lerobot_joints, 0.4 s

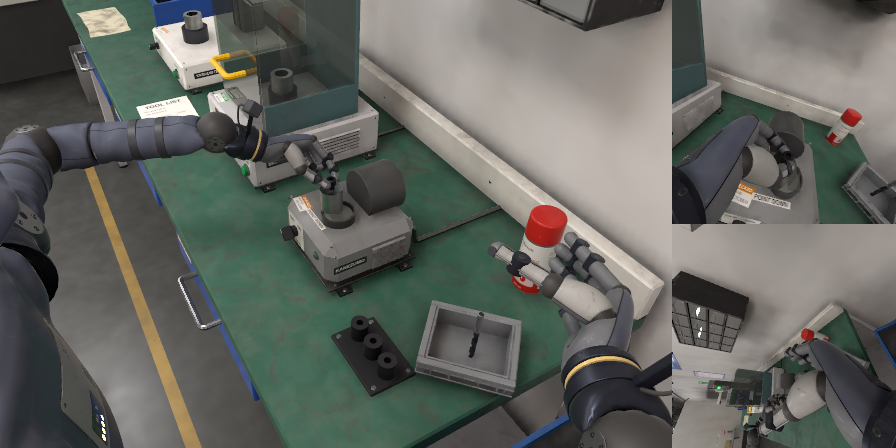R joints 51 36 -6 103 -91 71 -88, 566 -166 445, 0 100 8, 93 4 -38, 96, tips 15 -12 123, 21 106 124, 4 106 125, -13 107 122, -28 104 102. L joints 30 75 -32 105 73 -29 70, 595 334 191, 37 -73 -58, -90 -44 -3, 3, tips 15 -35 124, 16 -61 125, 6 -45 63, -10 -43 56, -22 -42 51. Torso joints 707. Camera 201 -424 834, 36 66 -66, 88 -48 0
{"right_j1.pos": 50.8, "right_j2.pos": 36.0, "right_j3.pos": -5.7, "right_j4.pos": 103.4, "right_j5.pos": -91.5, "right_j6.pos": 71.0, "right_j7.pos": -87.8, "right_grip.pos": 100, "right_thumb_x.pos": 14.9, "right_thumb_y.pos": -12.0, "right_thumb_z.pos": 123.1, "right_index_x.pos": 21.1, "right_index_y.pos": 105.6, "right_index_z.pos": 124.2, "right_middle_x.pos": 3.9, "right_middle_y.pos": 106.3, "right_middle_z.pos": 125.3, "right_ring_x.pos": -12.6, "right_ring_y.pos": 106.7, "right_ring_z.pos": 121.6, "right_little_x.pos": -28.2, "right_little_y.pos": 104.3, "right_little_z.pos": 102.2, "left_j1.pos": 29.6, "left_j2.pos": 74.7, "left_j3.pos": -31.8, "left_j4.pos": 105.4, "left_j5.pos": 72.8, "left_j6.pos": -28.9, "left_j7.pos": 70.1, "left_grip.pos": 3, "left_thumb_x.pos": 15.0, "left_thumb_y.pos": -35.1, "left_thumb_z.pos": 123.9, "left_index_x.pos": 15.8, "left_index_y.pos": -61.4, "left_index_z.pos": 124.9, "left_middle_x.pos": 6.3, "left_middle_y.pos": -45.0, "left_middle_z.pos": 62.5, "left_ring_x.pos": -10.4, "left_ring_y.pos": -42.7, "left_ring_z.pos": 55.7, "left_little_x.pos": -21.9, "left_little_y.pos": -41.8, "left_little_z.pos": 50.8, "t1.pos": 707.0}

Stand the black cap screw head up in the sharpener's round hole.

{"right_j1.pos": 50.8, "right_j2.pos": 36.0, "right_j3.pos": -5.7, "right_j4.pos": 103.3, "right_j5.pos": -91.5, "right_j6.pos": 71.0, "right_j7.pos": -87.8, "right_grip.pos": 100, "right_thumb_x.pos": 14.9, "right_thumb_y.pos": -12.0, "right_thumb_z.pos": 123.1, "right_index_x.pos": 21.1, "right_index_y.pos": 105.6, "right_index_z.pos": 124.3, "right_middle_x.pos": 3.9, "right_middle_y.pos": 106.3, "right_middle_z.pos": 125.3, "right_ring_x.pos": -12.6, "right_ring_y.pos": 106.7, "right_ring_z.pos": 121.6, "right_little_x.pos": -28.2, "right_little_y.pos": 104.3, "right_little_z.pos": 102.2, "left_j1.pos": 29.6, "left_j2.pos": 74.6, "left_j3.pos": -31.8, "left_j4.pos": 105.3, "left_j5.pos": 72.8, "left_j6.pos": -28.9, "left_j7.pos": 70.0, "left_grip.pos": 2, "left_thumb_x.pos": 14.9, "left_thumb_y.pos": -33.8, "left_thumb_z.pos": 123.9, "left_index_x.pos": 15.9, "left_index_y.pos": -62.4, "left_index_z.pos": 124.9, "left_middle_x.pos": 6.2, "left_middle_y.pos": -45.1, "left_middle_z.pos": 62.6, "left_ring_x.pos": -10.6, "left_ring_y.pos": -43.0, "left_ring_z.pos": 55.6, "left_little_x.pos": -21.2, "left_little_y.pos": -41.0, "left_little_z.pos": 51.1, "t1.pos": 706.9}
